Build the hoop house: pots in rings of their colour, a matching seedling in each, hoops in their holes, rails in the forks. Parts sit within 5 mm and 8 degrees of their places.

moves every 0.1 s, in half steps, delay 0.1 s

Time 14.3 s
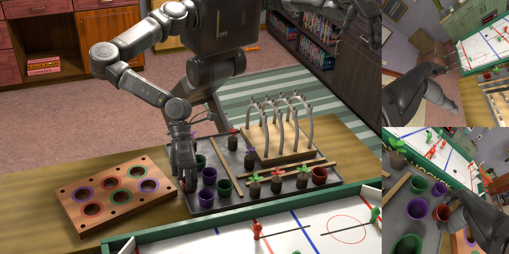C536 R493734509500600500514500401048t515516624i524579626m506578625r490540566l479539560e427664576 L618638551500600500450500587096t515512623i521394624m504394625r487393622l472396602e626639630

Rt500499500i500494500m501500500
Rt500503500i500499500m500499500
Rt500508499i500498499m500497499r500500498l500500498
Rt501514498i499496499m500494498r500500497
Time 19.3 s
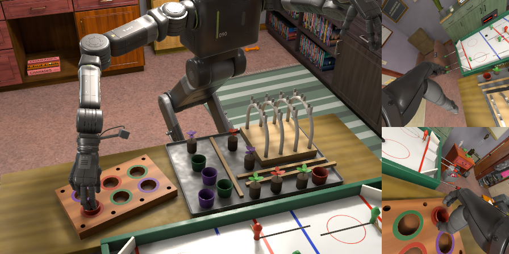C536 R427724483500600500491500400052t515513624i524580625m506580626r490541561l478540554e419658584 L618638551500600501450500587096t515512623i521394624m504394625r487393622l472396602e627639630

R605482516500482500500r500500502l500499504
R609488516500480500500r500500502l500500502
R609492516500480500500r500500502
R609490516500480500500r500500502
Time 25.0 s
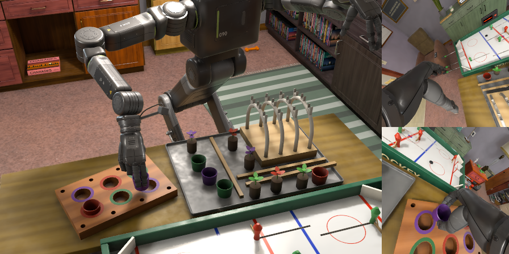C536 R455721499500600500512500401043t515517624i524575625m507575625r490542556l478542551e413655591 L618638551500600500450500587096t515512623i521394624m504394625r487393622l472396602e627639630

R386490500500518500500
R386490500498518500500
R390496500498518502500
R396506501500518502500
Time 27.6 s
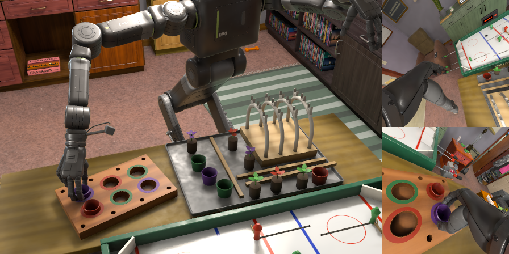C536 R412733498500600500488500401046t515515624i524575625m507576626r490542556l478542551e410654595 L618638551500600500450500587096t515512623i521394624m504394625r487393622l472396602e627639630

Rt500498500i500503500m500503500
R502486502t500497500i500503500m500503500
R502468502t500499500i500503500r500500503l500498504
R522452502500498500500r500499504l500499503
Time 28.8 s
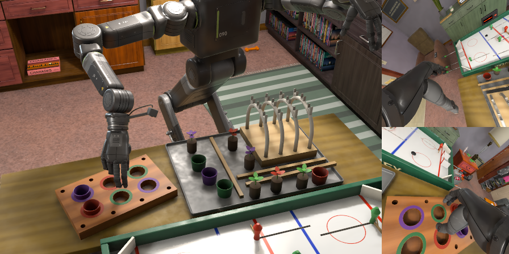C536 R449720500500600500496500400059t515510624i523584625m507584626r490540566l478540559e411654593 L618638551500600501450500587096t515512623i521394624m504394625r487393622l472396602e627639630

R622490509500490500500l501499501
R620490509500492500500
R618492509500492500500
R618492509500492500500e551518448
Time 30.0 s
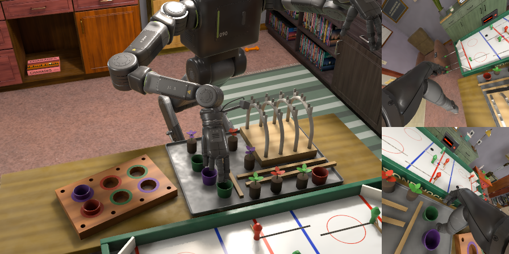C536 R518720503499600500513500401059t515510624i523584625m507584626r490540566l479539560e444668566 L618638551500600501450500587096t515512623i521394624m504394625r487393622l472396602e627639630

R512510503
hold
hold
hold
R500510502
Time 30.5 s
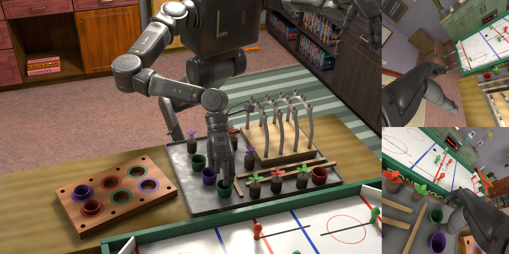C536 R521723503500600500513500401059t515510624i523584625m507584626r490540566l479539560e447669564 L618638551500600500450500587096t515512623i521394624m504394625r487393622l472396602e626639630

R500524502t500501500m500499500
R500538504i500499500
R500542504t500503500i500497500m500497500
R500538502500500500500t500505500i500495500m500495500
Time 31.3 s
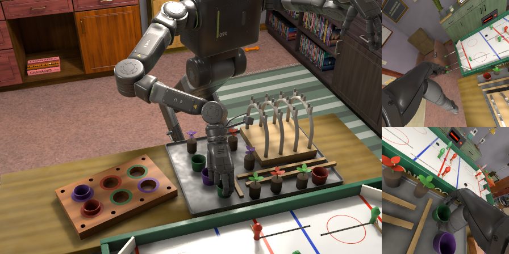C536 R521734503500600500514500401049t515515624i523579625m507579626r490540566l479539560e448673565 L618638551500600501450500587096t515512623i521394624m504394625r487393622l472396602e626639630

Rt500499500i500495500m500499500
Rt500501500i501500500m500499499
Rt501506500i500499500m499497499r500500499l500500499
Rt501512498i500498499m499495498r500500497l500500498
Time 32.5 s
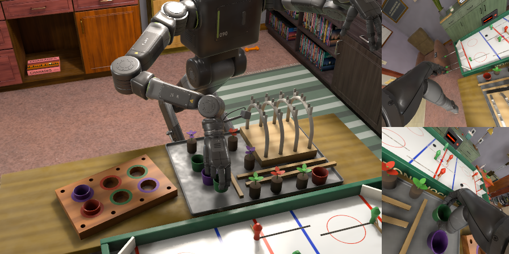C536 R516727503500600500512500401042t515517624i523574625m506575625r490540560l479539554e444670566 L618638551500600501450500587096t515512623i521394624m504394625r487393622l472396602e626639630

R390480490500510500500
R390488490500510500500
R390490490500510500500t500512498i500495499r499501499l500501499
R390490490500512500500
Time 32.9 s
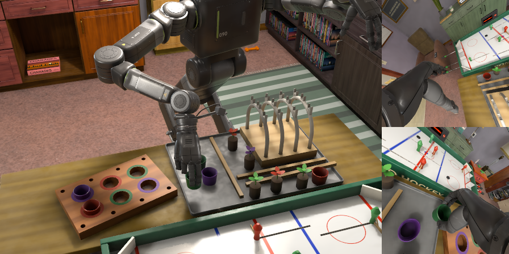C536 R494722500500600500506500400043t515517625i523574625m506575625r490540557l479540552e430664573 L618638551500600501450500587096t515512623i521394624m504394625r487393622l472396602e626639630

R388490492500512500500
R388488490500510500500m500493498r500502499l500501499
R388488490500510500500
R388490490500512500500
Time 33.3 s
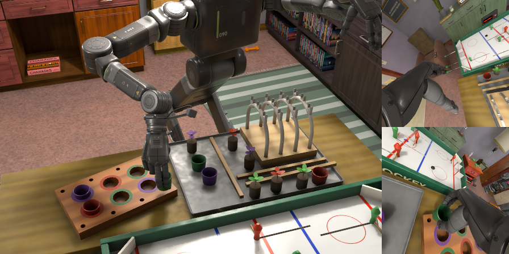C536 R472721498500600500498500400042t515517624i524574625m506575625r490541557l478541551e420660582 L618638551500600500450500587096t515512623i521394624m504394625r487393622l472396602e627639630

R394496490500512500500
R398504491500510502500
R418514495500508502500
R446524497
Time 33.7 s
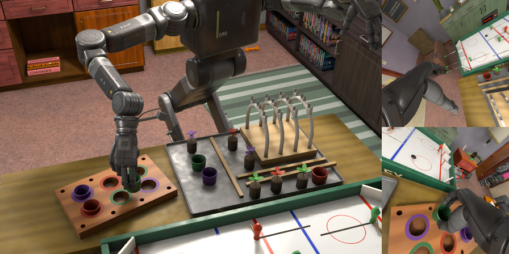C536 R450720496500600500490500401042t515517624i524574625m506575625r490543556l478542551e415657588 L618638551500600500450500587096t515512623i521394624m504394625r487393622l472396602e627639630

R474524500
hold
hold
hold
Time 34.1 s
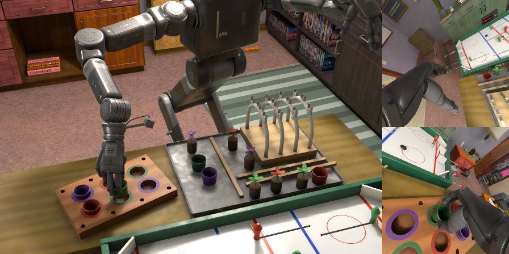C536 R442725495500600500488500401042t515517624i524574625m506575625r490543556l478542551e414657590 L618638551500600501450500587096t515512623i521394624m504394625r487393622l472396602e627639630

hold
R502506502
R502514500
R502522500
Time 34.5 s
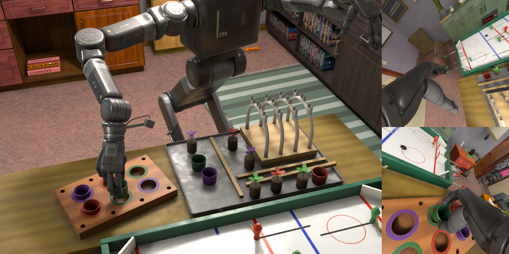C536 R442725495500600500488500401042t515517624i524574625m506575625r490543556l478542551e414657589 L618638551500600500450500587096t515512623i521394624m504394625r487393622l472396602e627639630

R502522502
R502524504
R500522504
R500514502
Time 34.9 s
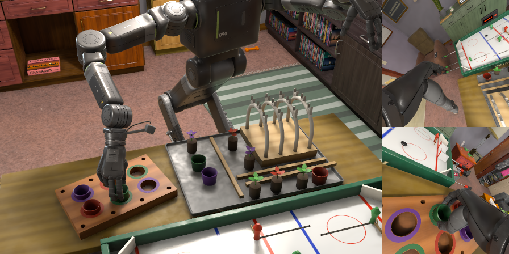C536 R442731495500600500488500401042t515517624i524574625m506575625r490543556l478542551e415658588 L618638551500600501450500587096t515512623i521394624m504394625r487393622l472396602e627639630

hold
hold
hold
Rt500506500i499498500m500497500
R502498502t499500500i500499500m500499500
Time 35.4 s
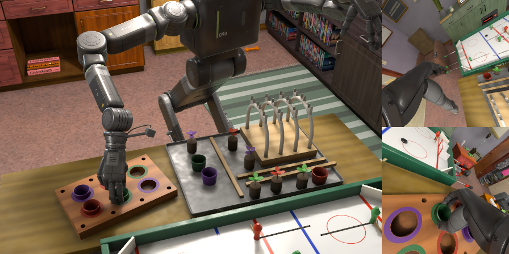C536 R442733495500600500488500401042t515517624i524574625m506575625r490543556l478542551e415659588 L618638551500600500450500587096t515512623i521394624m504394625r487393622l472396602e627639630

Rt500499500i500501500m500501500
Rt500499500i500502500m500502500
Rt500498500i500503500m500503500
R500494504t500498500i500503500m500503500
R502480504t500497500i500503500m500503500
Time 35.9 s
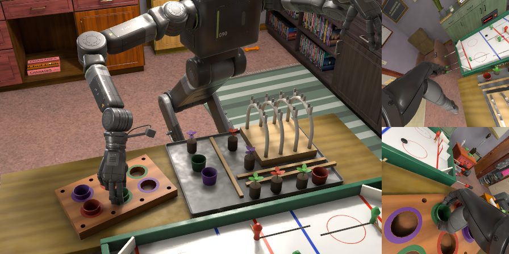C536 R442733494500600500488500401047t514514625i524576625m506577626r490543556l478542551e415659588 L618638551500600500450500587096t515512623i521394624m504394625r487393622l472396602e627639630

R506462503t501499500i500503500r500500503l500498504
R530444507500496500500m500502500r500499504l500499503
R557438511500490500500t501499500i500503500m500503500r500498507l501498506
R583444514500484500500t500497500i500504500m500504500r500499504l500500503
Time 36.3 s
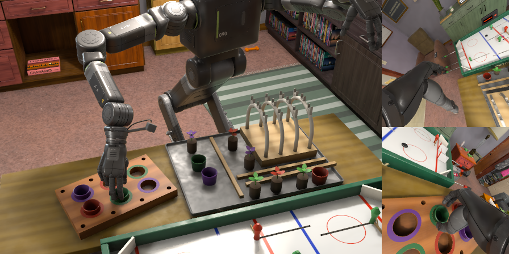C536 R444727495500600500489500401052t515512625i524579625m506580626r490542558l478541553e415657589 L618638551500600501450500587096t515512623i521394624m504394625r487393622l472396602e627639630

R599456515500480500500r500501503l500500503
R607468518500478500500t500498500r500500502l500500502
R609472518500478500500r500500502e525506470
R611476518500478498500e527506470
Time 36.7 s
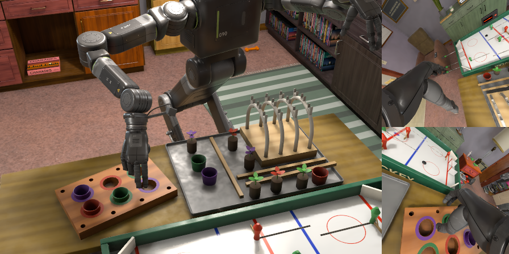C536 R463718497499600500502500400058t515510625i524583625m507584626r490542563l478540557e417658586 L618638551500600501450500587096t515512623i521394624m504394625r487393622l472396602e627639630

R611478516500478498500r500499501l501500501e533508465
R609482518500480500500r500499501
R611482518500480500500
R611484518500478500500r500500501l500499501
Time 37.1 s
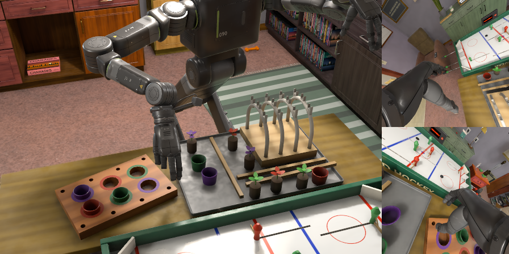C536 R485714501500600500517500401059t515510625i524583625m507584626r490541565l479540559e423660579 L618638551500600501450500587096t515512623i521394624m504394625r487393622l472396602e627639630

R611486518500478500500r500500501
R611488518500478500500
R611490518500478500500
R611492518500478500500e566508462
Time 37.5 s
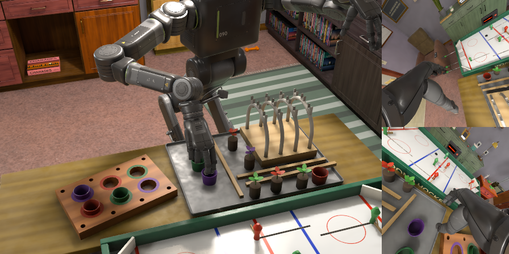C536 R508711504500600500532500405059t515510625i524583625m507584626r490540566l478539560e434663570 L618638551500600501450500587096t515512623i521394624m504394625r487393622l472396602e627639630

R611494518498478498500e568506464
R611494518498478498500
R611498520500480500500
R611498518500480500500
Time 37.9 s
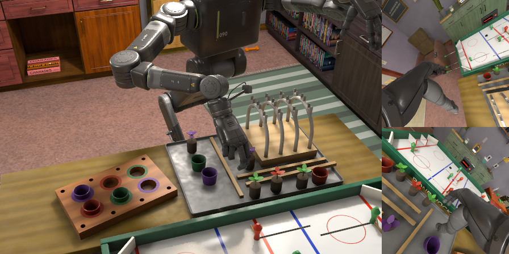C536 R531711507500600500546500411059t515510625i524583625m507584626r490540566l478539560e448665563 L618638551500600501450500587096t515512623i521394624m504394625r487393622l472396602e626639630

R611502518500478500500
R609504518498478500500
R611504518498478500500e590504486
R609506518498480498500e591500490
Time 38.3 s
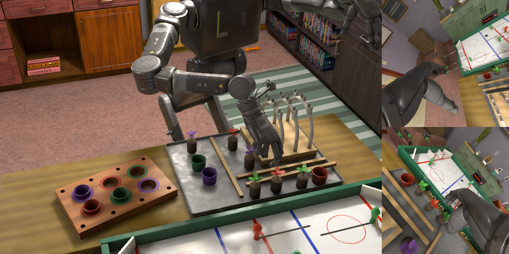C536 R554712510499600500559501419059t515510625i524583625m507584626r490540566l478539560e466668558 L618638551500600500450500587096t515512623i521394624m504394625r487393622l472396602e626639629

R611508518500480498500
R609516520500478500500
R607516518498478500500
R601522517498480500500
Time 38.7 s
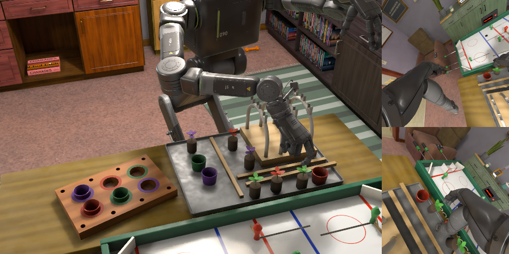C536 R576714513500600501571501429059t515510625i524583625m507584626r490540566l478539560e485668557 L618638551500600500450500587096t515512623i521394624m504394625r487393622l472396602e626639630

R591528516500482500500
R563532512500488498500
R535530507498494498500
R510518503
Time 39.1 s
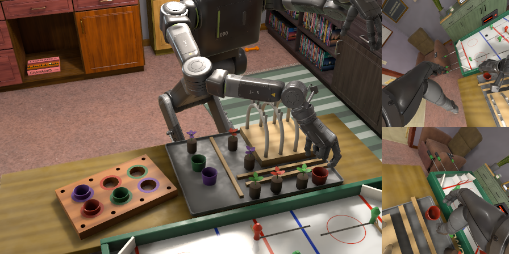C536 R595720516499600501579501439059t515510625i524583625m507584626r490540566l478539560e503671561 L618638551500600500450500587096t515512623i521394624m504394625r487393622l472396602e626639630

R502504502
R498498502
hold
hold
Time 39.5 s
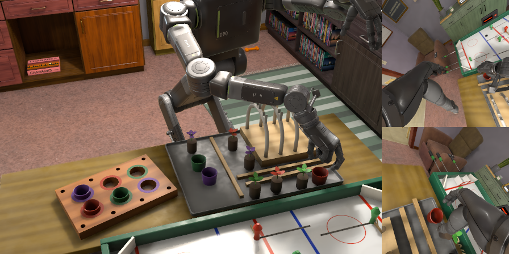C536 R597723516500600500580500439059t515510625i524583625m507584626r490540566l478539560e505672562 L618638551500600500450500587096t515512623i521394624m504394625r487393622l472396602e626639630

hold
hold
R498498502
hold
R498498502
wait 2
R498510502
R498522502i500499500m500499500
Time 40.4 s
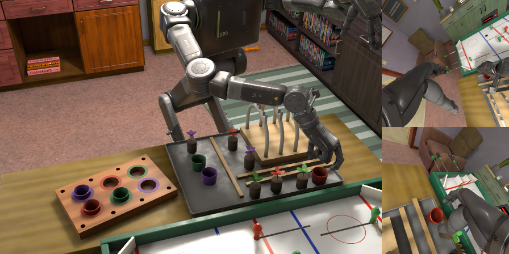C536 R596723516500600500580500439059t515510625i524583625m507584626r490540566l478539560e504672561 L618638551500600500450500587096t515512623i521394624m504394625r487393622l472396602e626639630

R498536502t500501500
R498542502t500503500i500497500m500497500
R498538502t500505500i500495500m500495500e508512505
R498530504i500495500m500494500
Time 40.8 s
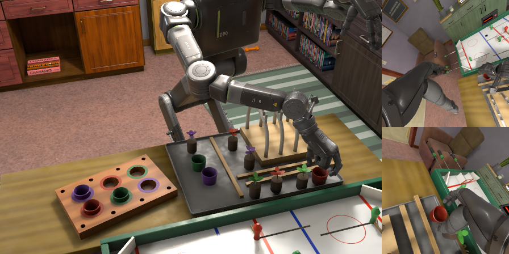C536 R596730516500600500580500439057t515510625i524582625m506583626r490540566l478539560e505675563 L618638551500600500450500587096t515512623i521394624m504394625r487393622l472396602e626639630

R500512502t500504500i500495500m500494500
Rt500504500i500495500m500494500
R500496502t500504500i500495500m500494500
Rt500499500i500495500m500497500
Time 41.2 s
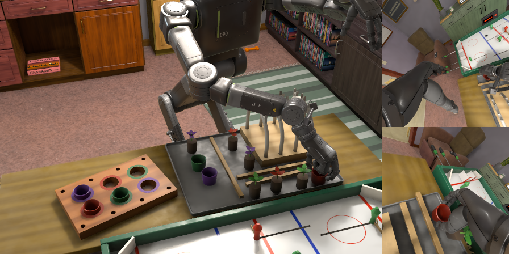C536 R596734516500600500580500439046t515515625i524576625m506576626r490540566l478539560e505677563 L618638551500600500450500587096t515512623i521394624m504394625r487393622l472396602e626639630

Rt500504499i499500500m500498499
Rt501509499i499499500m500497499r500500498l501500498
Rt501515498i499497499m500496498r500500497
Rt501512498m500495498l501500497
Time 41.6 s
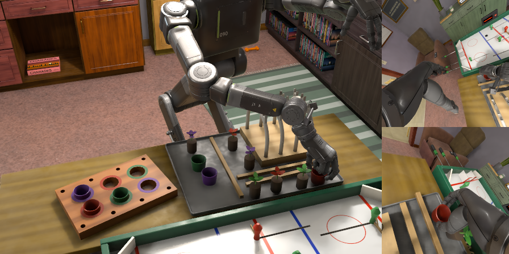C536 R596734516500600500580500439044t515515624i524575625m506574626r490540566l479539559e505677563 L618638551500600500450500587096t515512623i521394624m504394625r487393622l472396602e626639630

Rt500512498i500493499m500493498r500500497l501500497
R500488502r500500497
R500470502l501500498
R498442502r500500497l500500498
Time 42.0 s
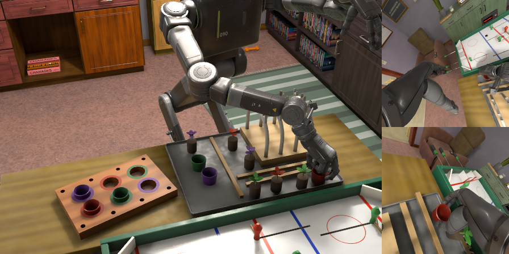C536 R596733516500600500580500439043t515516624i524574625m507574625r490540562l479539556e505676563 L618638551500600500450500587096t515512623i521394624m504394625r487393622l472396602e626639630

R494416503
R486398505500502500500r500500497l500500498
R477390506502504500500
R459392508502506500500e460448480
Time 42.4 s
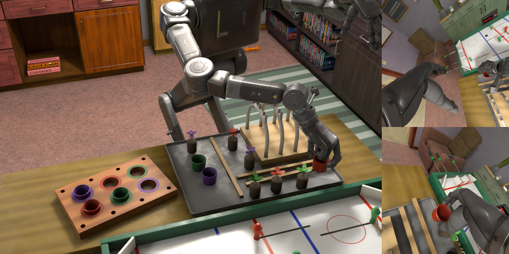C536 R595718516500600500579500439043t515516624i524574625m507574625r490540559l479539554e502670560 L618638551500600500450500587096t515512623i521394624m504394625r487393622l472396602e626639630

R439404512500510500500t501512499r499501498l500501499
R416428516500514500500
R400458519500518500500
R388486520502520502500r500502499l500501499
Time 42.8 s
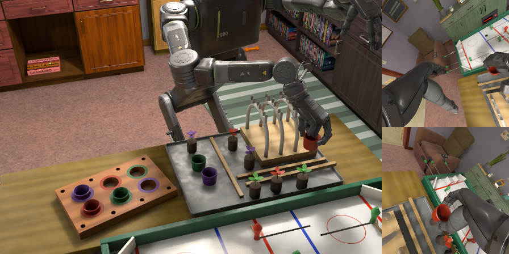C536 R584699518500600500575499434043t515516624i524574625m507574625r490541557l479540552e490662556 L618638551500600500450500587096t515512623i521394624m504394625r487393622l472396602e626639630

R386506520502520502500
R386514520502520500500
R384518518500522500500e392504518
R384518516500522502500e400496523
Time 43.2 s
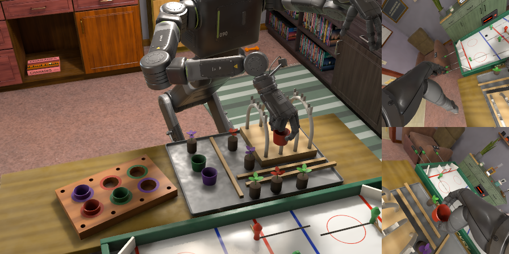C536 R561699522500600500565499424043t515516624i524574625m507574625r490542556l478541551e468663557 L618638551500600500450500587096t515512623i521394624m504394625r487393622l472396602e626639630

R386516514502520502500
R386516512502520500500
R387514508502522500500
R387516506500522502500
